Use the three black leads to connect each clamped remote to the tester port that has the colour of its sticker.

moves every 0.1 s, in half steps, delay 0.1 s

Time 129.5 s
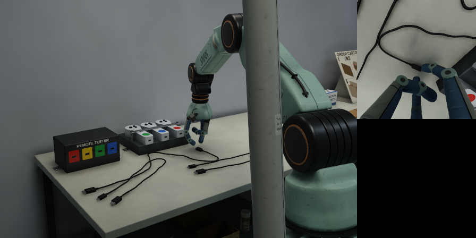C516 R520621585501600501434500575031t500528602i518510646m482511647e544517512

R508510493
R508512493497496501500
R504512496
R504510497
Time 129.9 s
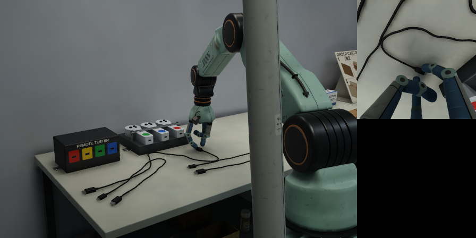C516 R521623584500600500432500574031t500528602i518510646m482511647e545517512

hold
R500502500
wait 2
Ri495497501m505497500
hold
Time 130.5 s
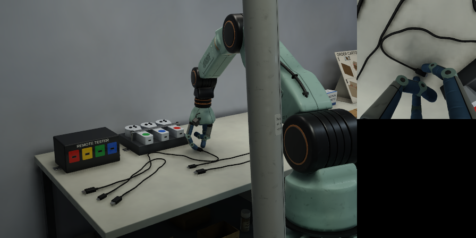C516 R522624584500600499432500574031t500528602i518510646m482511647e545518512

Ri496498500
hold
hold
hold
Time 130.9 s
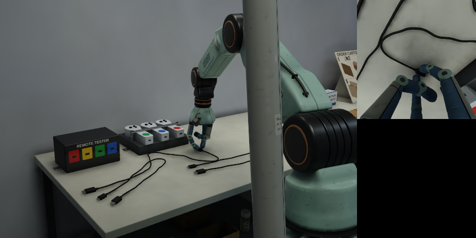C516 R522624584500600499432500574024t500528602i514508647m486508647e545518512

hold
hold
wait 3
R501502498
R503504499
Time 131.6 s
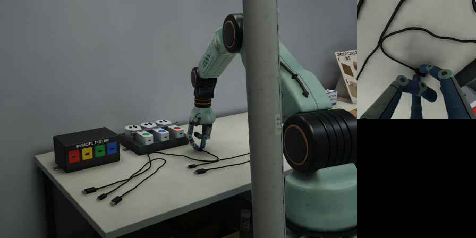C516 R522624584500600499432500574023t500528602i514508647m487508647e545518512

R502504501
R500504500
R500504500
R500506500
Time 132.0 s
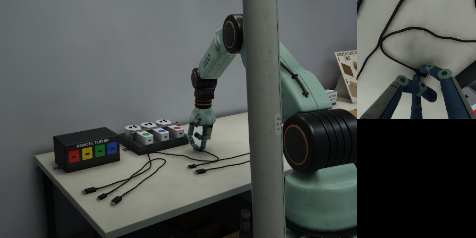C516 R522625583500600499432500574024t500528602i514508647m487508647e545518513

hold
R502504501
hold
R502502501
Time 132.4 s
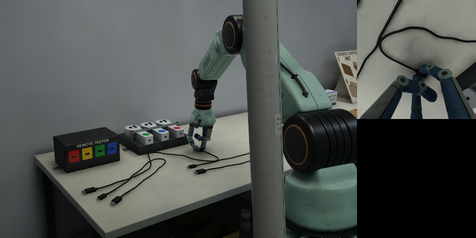C516 R522626584500600499432500574024t500528602i514508647m487508647e545518513

hold
R503502504i499499500
hold
R500500500
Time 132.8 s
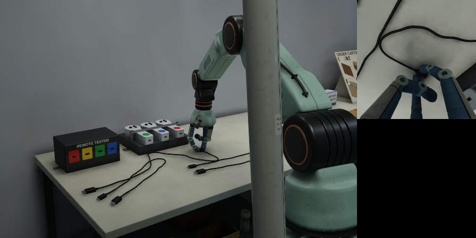C516 R522626584500600499432500574024t500528602i514508647m486508647e546519513

Ri498500500
Rm501500499
hold
R502502501m502501499
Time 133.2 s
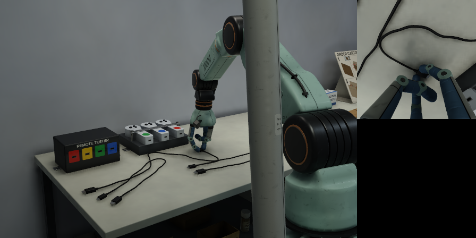C516 R522626584500600499432500574023t500528602i513507647m486508647e546519513

Ri499501499
hold
Rm502500500
Ri499501499
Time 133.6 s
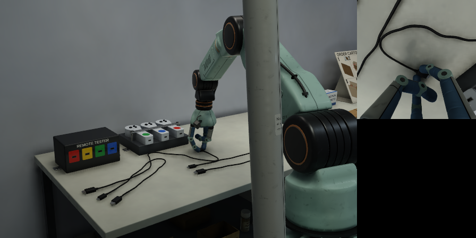C516 R523626584500600499432500574024t500528602i513508647m487508646e546519513

hold
Ri496497500m504497499
Ri492494500m507494499
Ri490492500m509493499
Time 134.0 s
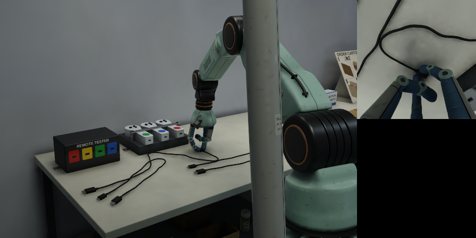C516 R523626584500600499432500574024t500528602i514508646m487508647e546519513

Ri488493499m512493498
Ri486495496m514495495
Ri486499493m516498492
hold
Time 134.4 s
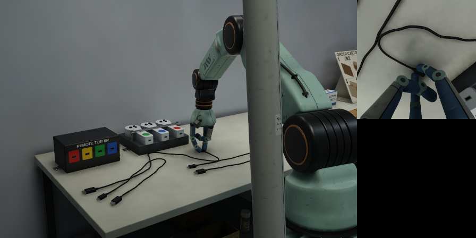C516 R522626584500600500432500574019t500528602i511502650m487502650e546519513

hold
hold
hold
hold
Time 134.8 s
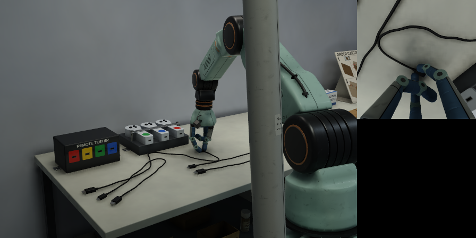C516 R523626584500600500432500574019t500528602i512502648m488503648e546519513

R500498500
R500494500
R500488500
R500484500
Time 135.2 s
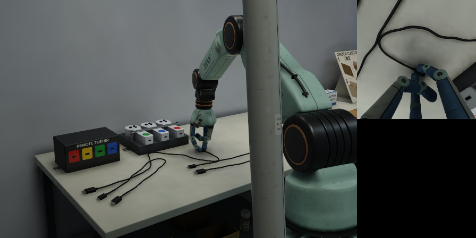C516 R523625584500600499432500574019t500528602i512503648m489503648e546519513

R500480500
R500478500
R500482500
R500486500
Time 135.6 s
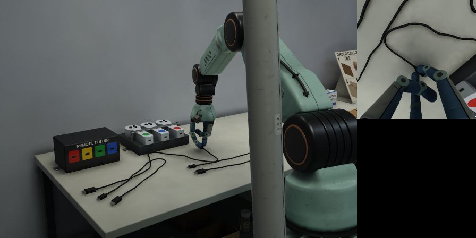C516 R523621584500600500432500574016t500528602i510504648m491502647e546516512

R500492500
hold
hold
hold
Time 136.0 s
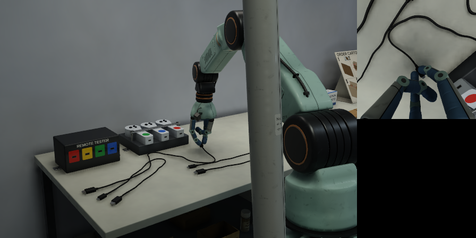C516 R523619584500600499432500574015t500528602i509508649m494499645e546515511

hold
hold
R500502500500496500500
R500504500502492501500
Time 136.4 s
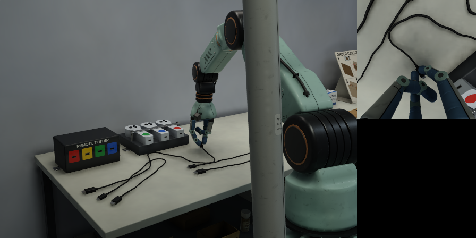C516 R523620584500600499432500573015t500528602i509508649m495498644e546515511

R499508502502488501500
R499508502500484500500
R500508500500482500500
R500506500500482500500
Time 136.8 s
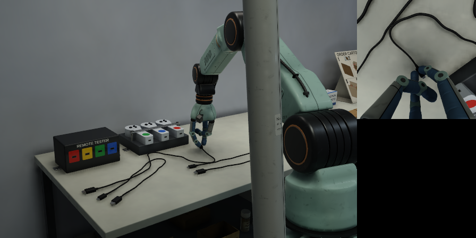C516 R522621584500600500425500566015t500528602i509508649m495498644e546516512

R499508502500482500500
R497510501500482500500
R498510499
R498508499
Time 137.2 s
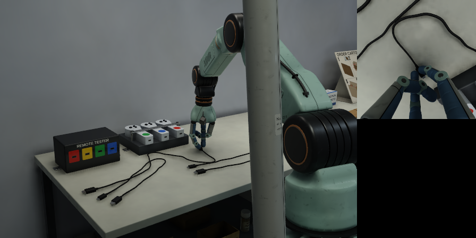C516 R522623584500600500417500555015t500528602i509508649m495498644e546517512

hold
R500502500
hold
hold
Ri506503501m490505503
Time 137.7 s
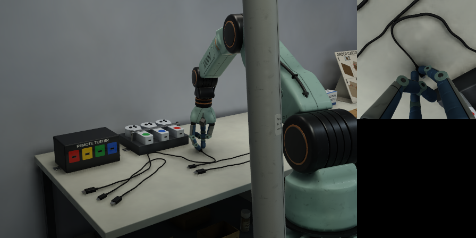C516 R522624584500600500417500555015t500528602i509508649m495498644e546518513

Ri510506501m488507501
Ri513507500m489506500
Ri507503499m487509501
Ri501499498m494506502
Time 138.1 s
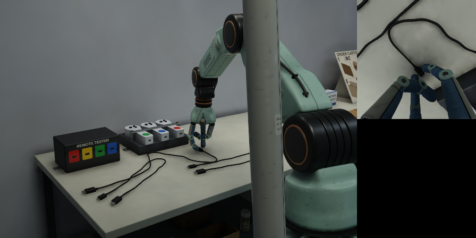C516 R522624584500600500417500555029t500528602i519513649m485504645e546518513

Ri498497498m498505502
hold
Rm502501500
Ri500499500
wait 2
R501500498500512500500
